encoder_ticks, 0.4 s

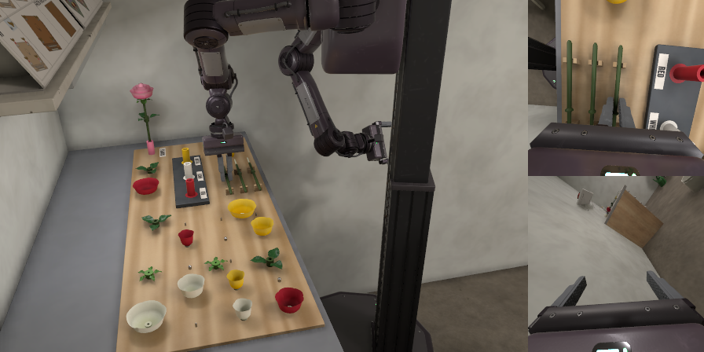R joints 37 13 -142 81 -79 14 -167, -102 -291 883, -82 -55 -18, -21 57 -79, 110. L joints 86 3 -129 84 -61 1 103, 404 54 909, -6 17 -98, 94 35 0, 10. Torso joints 905. Base. Camera 71 1252 1552, 16 -87 -46, -99 -16 -4
2465,2200,433,2974,1153,2207,150,110,3023,2082,583,3006,1357,2063,3223,10,905,0,0,2048

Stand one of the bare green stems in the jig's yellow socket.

2464,2199,433,2973,1153,2207,150,110,3035,2095,593,3025,1355,2066,3223,0,905,0,0,2048
